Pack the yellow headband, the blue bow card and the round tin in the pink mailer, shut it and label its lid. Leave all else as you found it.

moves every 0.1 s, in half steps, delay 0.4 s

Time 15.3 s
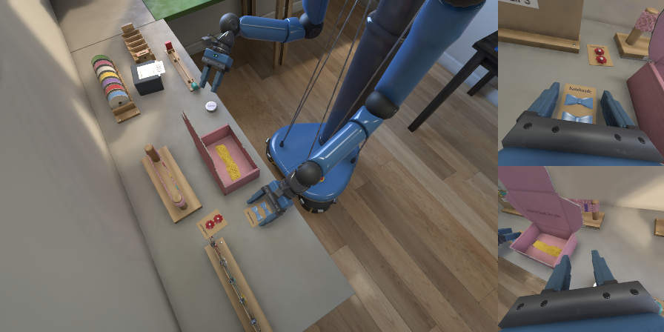C563 R459679422461557428412500547041e557661486 L502717316427557462453500589078e603661388

hold
hold
L500476502
L497452506500504500500
L491436519502512502500
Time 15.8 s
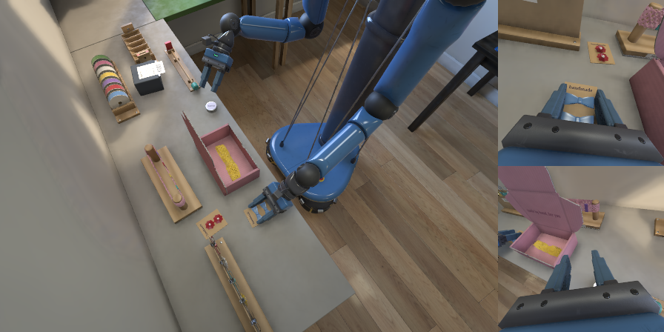C563 R459679422461557428412500547041e557661486 L502718315428557462453500588053e603661388

L485432534503522505500
L477436549503530505500
L472444559505532505500
L469454562506534503500
L469464564504536503500
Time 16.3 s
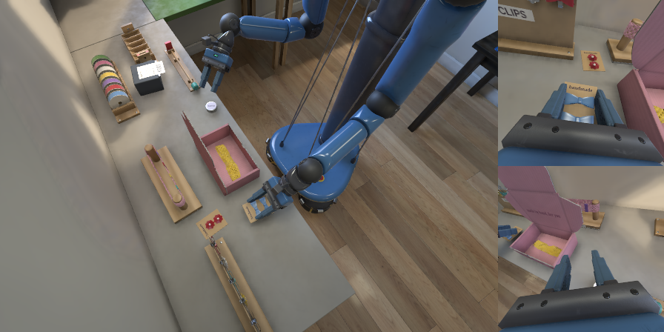C563 R459679422461557428412500547041e557661486 L501709317426557465457499590053e604661389

L467472566502536500500
L467478566502534500500
L467482566500534498500
L467486566500534498500
L467490564500534498500
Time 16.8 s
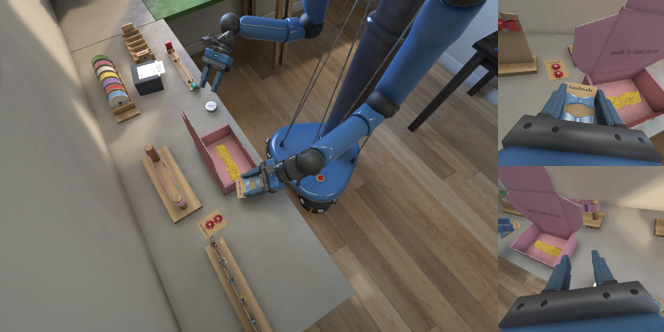C563 R459679422461557428412500547041e557661486 L493695335417556494489495599053e604661389

L467490564500536498500
L465492564499536496500
L463494562499534496500
L462492559498534498500
L460494559498534500500
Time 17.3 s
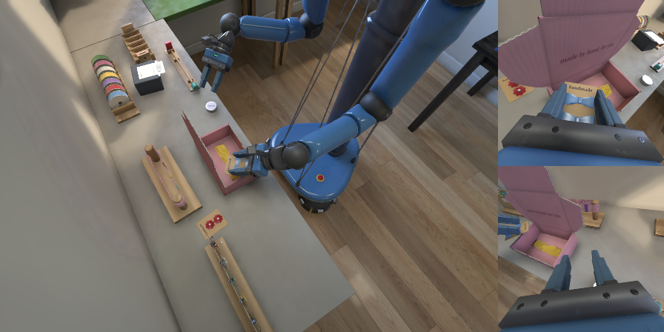C563 R459679422461557428412500547041e557661486 L484691353421557521522495597053e598660385

L456498555496534499500
L452502552494532499500
L456506542494530501500
L464510529494524501500
L480508515496514501500
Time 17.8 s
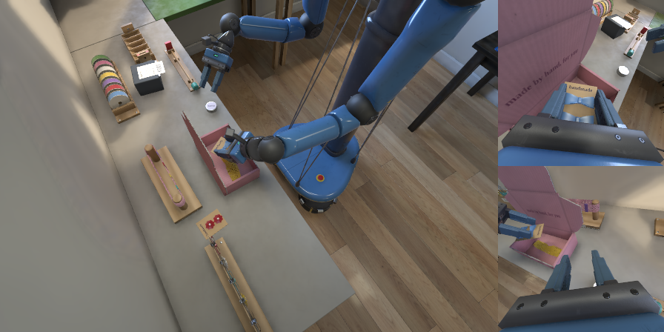C563 R459679422461557428412500547041e557661486 L473689370433559544553496585053e585657381

hold
hold
hold
L500526498
L500556498
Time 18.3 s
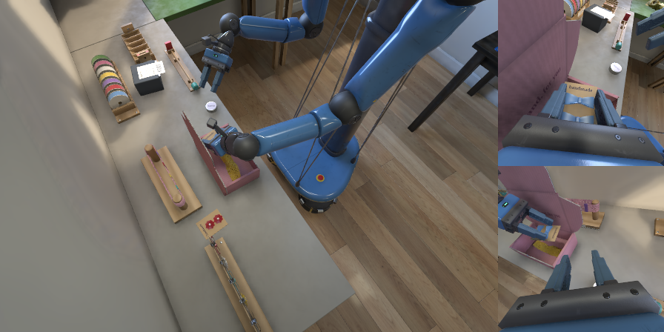C563 R459679422461557428412500547041e557661486 L463691379443561555570500572053e571651377

L502570500
L502572500
L500564500
L500554498498498500514
L502540500
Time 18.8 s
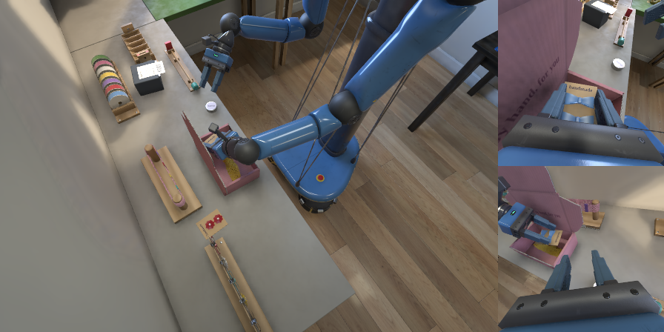C563 R459679422461557428412500547041e557661486 L464699378443561555569500572053e570651377

L502528500500500500500
L500514500
hold
hold
hold
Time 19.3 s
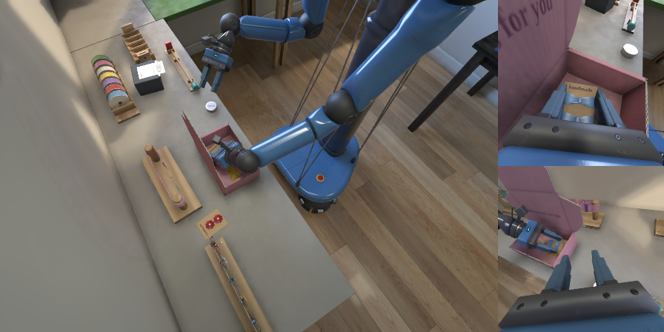C563 R459679422461557428412500547041e557661486 L464713379443562554569500572053e567649375

hold
hold
hold
hold
hold
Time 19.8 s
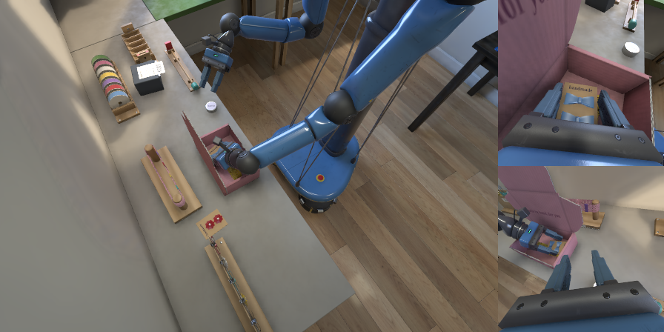C563 R459679422461557428412500547041e557661486 L464715378443561554569500572067e565648375

R499506506500500500526 L500470500
R501514510502500500500 L502438498
R502520514 L507422495500498500500
R503522519502498498500 L518420488502494500500
R503526521 L541432469504484503500
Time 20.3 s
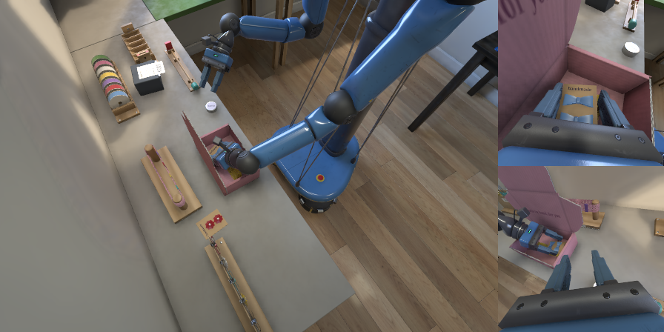C563 R459679422461557428412500547041e557661486 L464715378443561554569500572067e565648375

R501530522502498498500 L561448450504476503500
R503532523504496499500 L573462437504472503500
R503530525 L574470431504470503500
R503532525502498498500 L573476427502470502500
R501532524502498498500 L571478425502470502500
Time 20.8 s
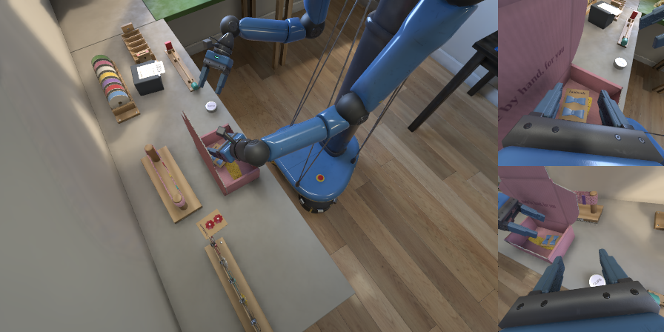C563 R459685427463559428411500546067e558661486 L470695373438560550562500578067e577654378

R501532524502496498500 L571478425500470502500
R501532524 L571478425500470502500
R499530522502498500500 L573480423500468500500
R502528518504498501500 L573480423500468500500
R500524514502498498500 L573478423500468500500
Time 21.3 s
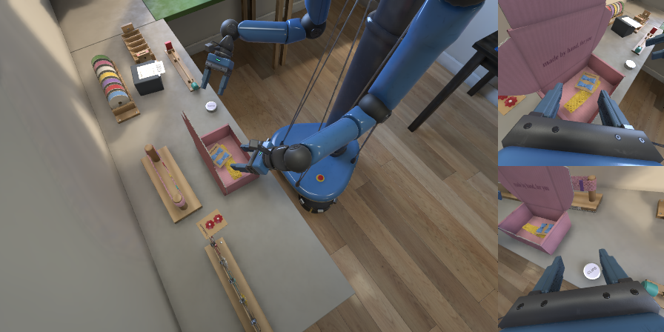C563 R460694434465561429410500544067e559661486 L490687354425558531538499592067e596660384

R501522510502498498500 L573480427500468500500
R499518506502498500500 L561484438500474502500
R499514504 L545488454500480502500
R500508502 L524494473
hold
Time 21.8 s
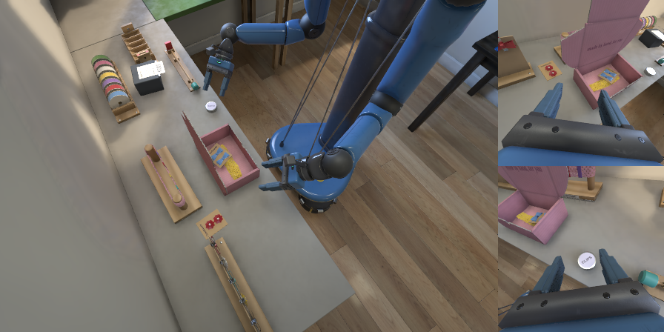C563 R460702439468562429409500541067e559661485 L511681333419558508509500600067e606661390

hold
hold
R490520486
R480540473500498500500
R480550469
R483550473500500500478
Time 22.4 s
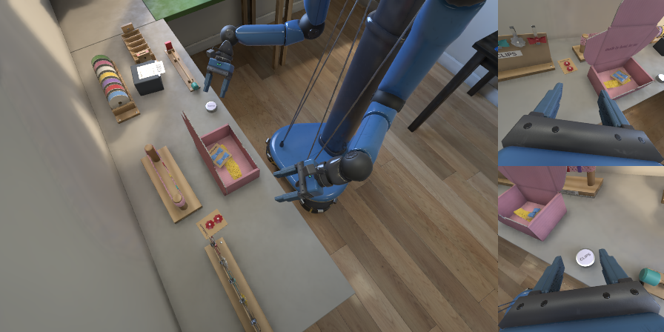C563 R460705440468563429409500541067e558661485 L519679325418557498498500600067e609661392

R490540484
R497526494
R500512498
hold
hold
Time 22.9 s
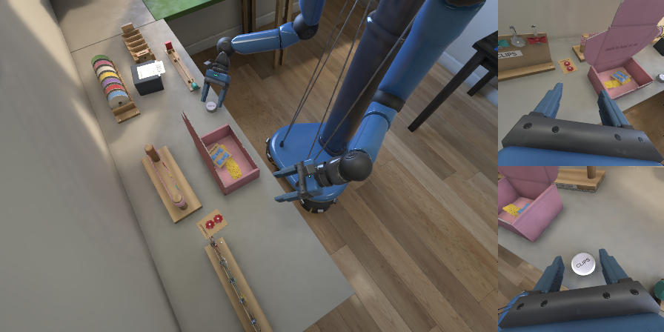C563 R455715433469563429408500540067e552661485 L518679325418557498498500600067e609661392

hold
R500500500500500498495
hold
hold
R500476498
R501450494500498500500
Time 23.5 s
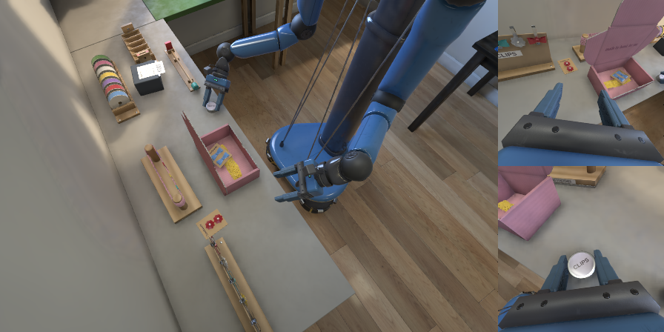C563 R455718433468563429408500540049e550661485 L519679325418557498498500600067e609661392

R508436473498494502500
R515436448496488501500
R521444424496484499500
R522454412496482499500
R525460407496482499500
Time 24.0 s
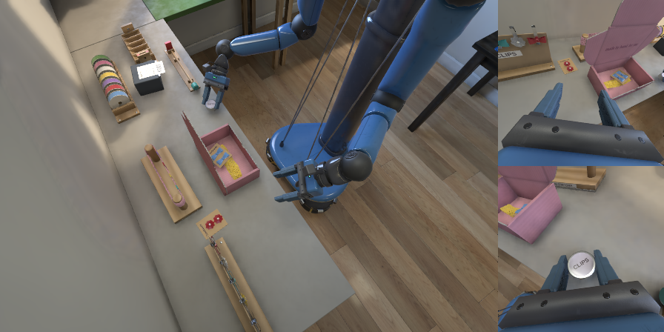C563 R455713432469563429408500540049e551661485 L518679325418557498498500600067e609661392

R527464405496484499500
R528468403498484500500
R528472403498484500500
R527474405498484500500
R527478405500486500500
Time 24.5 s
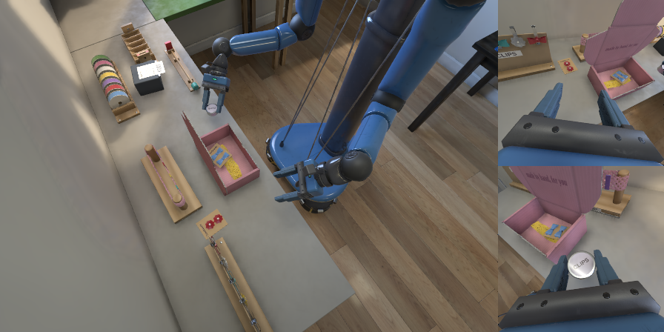C563 R461699412480561423404501527049e548661483 L519679325418557498498500600067e609661392

R528482403500486500500
R528486403500486500500
R526490403502486502500
R523496406504486503500
R517504424504490501500
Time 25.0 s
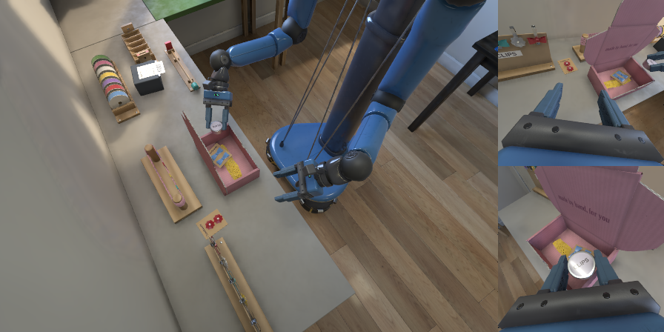C563 R468692387490560421401502513049e540660476 L519679325418557498498500600067e609661392

R512510445504492501500
R506508473
hold
R500498502
hold
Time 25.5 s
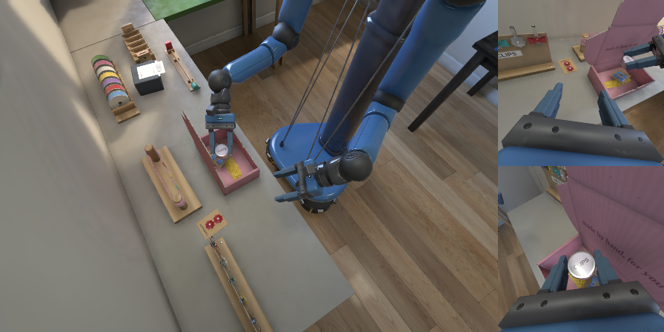C563 R474690361500562421400500500049e531655462 L519679325418557498498500600067e609661392

hold
hold
R500528500
R498556500
R498570500
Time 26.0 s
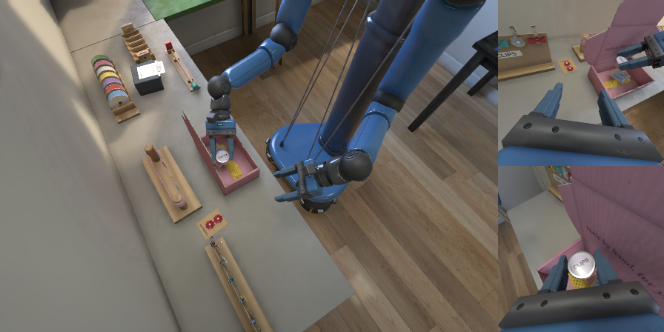C563 R476691355502563422400500498049e529654460 L519679325418557498498500600067e609661392

R500572500
R500566502
R500556502500500500515
R500542502
R502528502
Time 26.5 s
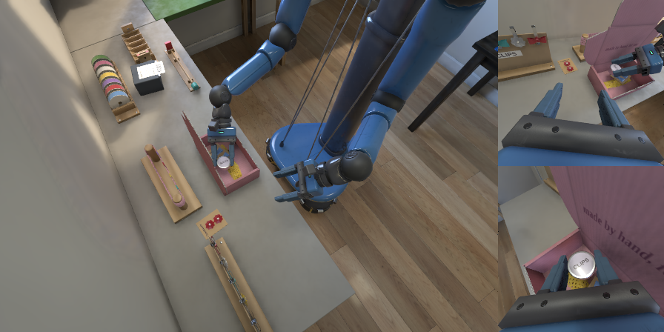C563 R475701355502563422400500498049e528654459 L519679325418557498498500600067e609661392

R502514502
R500504500
hold
hold
hold
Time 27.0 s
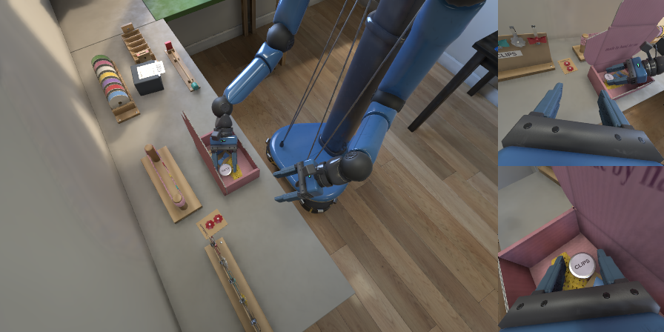C563 R475715355502563422400500498060e526652456 L519679325418557498498500600067e609661392

hold
R502468500 L492494501486514502463
R502436500500500502500 L482490502471530506500
R501424504499492508500 L474488500460544511500
R503424510498482514467 L470484500452556514500
R503436521496466528500 L465484501445562515500
R504450529494450542500 L465484501442562514500
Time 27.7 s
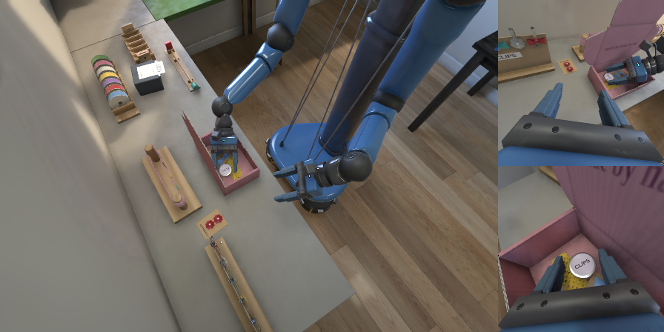C563 R475713355502563422400500498064e526653457 L518678325417556499502504600067e608661392

R499456536491438549500 L465484503441562516500
R492454543490434555500 L465484503443564518500
R486452544488432557500 L467484504445564519500
R480454542488432557500 L469486502445564519500
R472454541488434559500 L470486500445564521500
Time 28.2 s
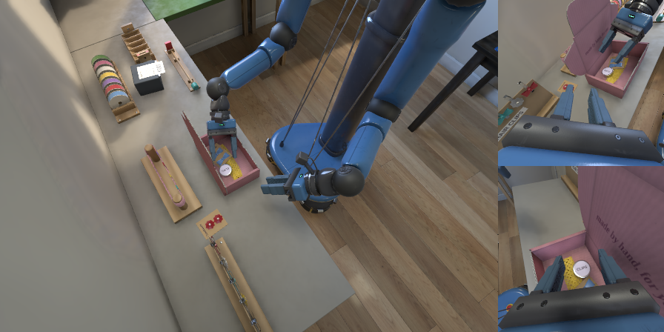C563 R476695360508562422406478474061e529655462 L509674325415550518545550574030e601660381

R466454540488434559500 L470486500444564523500
R464454539488434559500 L470488500444564523500
R462454539488434561500 L472490500445566521500
R460456539488434561500 L472490500447566521500
R460458539488432559500 L472490498446566523500
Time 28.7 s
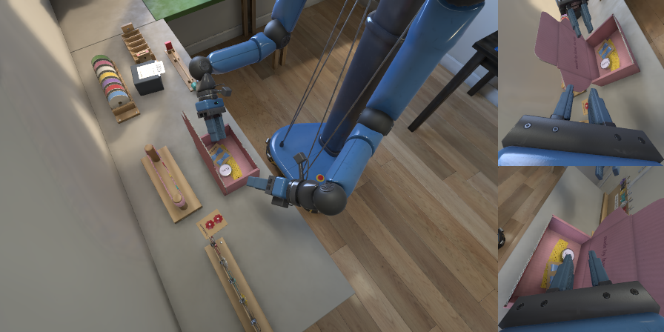C563 R472682372523562425462435434031e522653463 L500670326425551541557582503030e590655366

R459462537488432559500 L472490496448566523500
R457468534488434559500 L472492496448566523500
R453476530490432557500 L472494496448566523500
R452484524490430555500 L474496498450568523500
R453494520492430555500 L476498499452570524500
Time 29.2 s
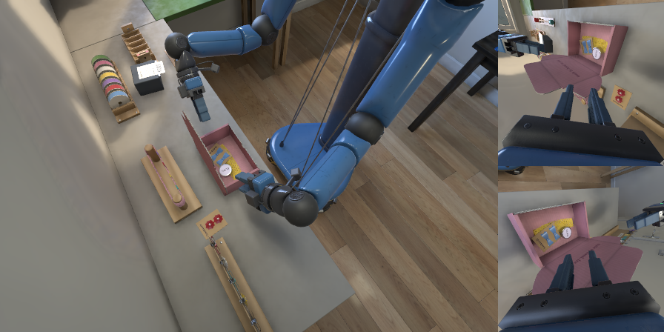C563 R461670383530570435545429445031e511647460 L492668326443562554519574435030e576645354

R455506516493430553500 L478502499453570522500
R462514511495430548500 L480508499457568520500
R469520508498436544500 L484512502461562519500
R477520503499450534500 L488510500470550514500
R486514502501464522500 L494506501479534509500
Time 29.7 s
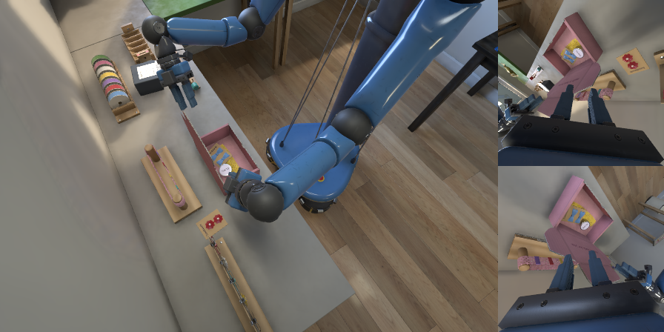C563 R449664390529579445592461493031e500639457 L485667325461576552461538416030e563635349

R494506501500482512500 L498502500489518505500
hold
R500500500500500500500
hold
hold
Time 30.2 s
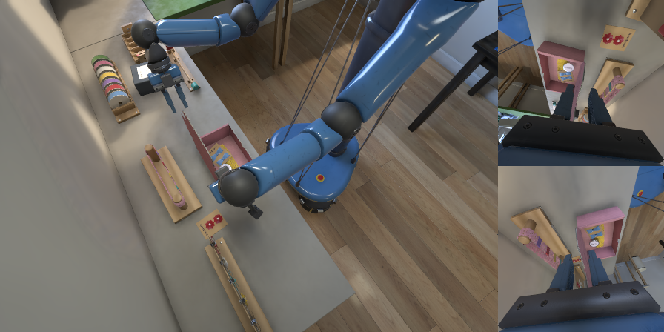C563 R440669392524588459587499550031e495633454 L480669325475588541416501446030e557631351

R505514493 L497516510
R510530485 L492532517500498500500
R512534486 L492534517
R510528487500500500470 L492528513500500500470
R507520491 L495520509500500500500
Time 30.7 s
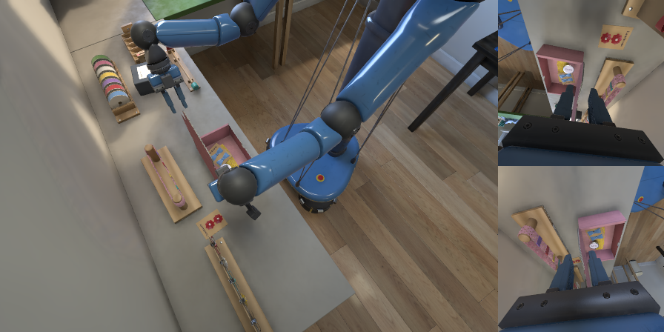C563 R440669392524588460586501552031e495633453 L480669325475588540414500448030e556631351

R505514495 L497514508
R502508498
hold
R500500500
hold
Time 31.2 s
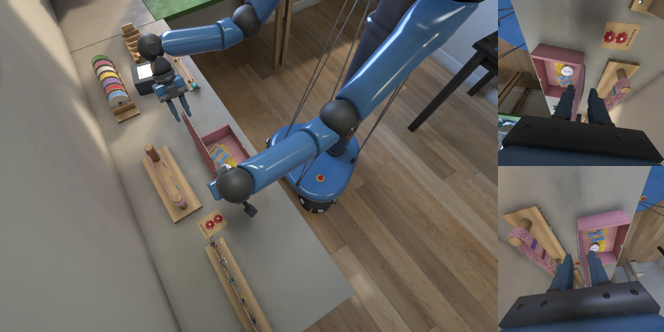C563 R442677389524588460586500552024e497634452 L478677329475588540415500448022e556633353

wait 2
R504500501500514500500 L504498503500488500500
R508500503498526502500 L507498505500474502500
R511500506498530502500 L509500507500468502500
R513500506498532502500 L509500509500468502500
R512500504498534502500 L509500509500468502500
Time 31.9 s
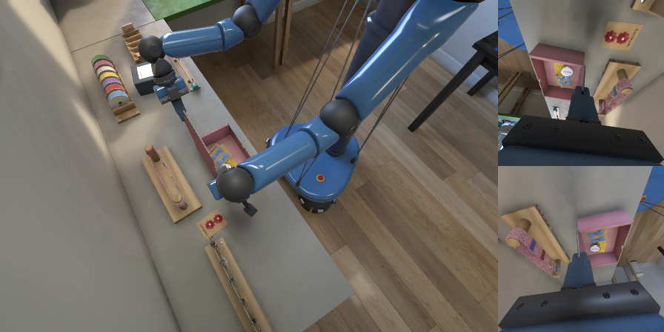C563 R442678388523588459586500550002e497634452 L478678329475588540415500447002e556633354

R512500502498534502500 L509500509500466502500
R512500502498532502500 L509500509500466502500
R512500502498532502500 L507500511499468504500
R514500502498532502500 L507500511499468504500
R514500502496532501500 L507500511499468504500
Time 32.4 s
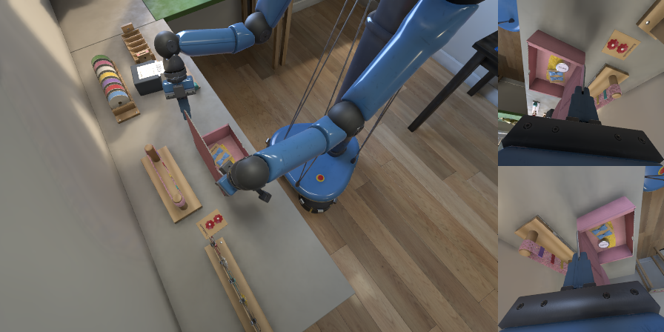C563 R445678389508588453597503522002e506643457 L480678331462588529435498424002e564642360

R512502502496532501500 L507502511499468504500
R512502500496532501500 L507502511499468504500
R512502500495532503500 L507502511499468504500
R514502500495532503500 L505502511499468504500
R514502500495532503500 L504502513501468506500
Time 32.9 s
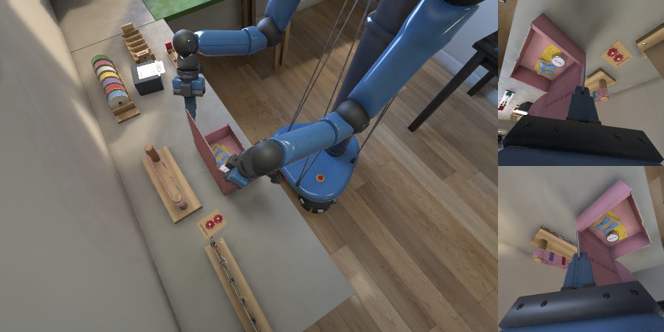C563 R448678390493587451600504494002e516650461 L482678334453587517459495409002e573649368

R512502498494532501500 L504502513501468506500
R512502498494532501500 L504502513501468504500
R512502498494532501500 L504502513501468506500
R512502498494530503500 L502502512501470506500
R510502497494530503500 L502502512501470506500
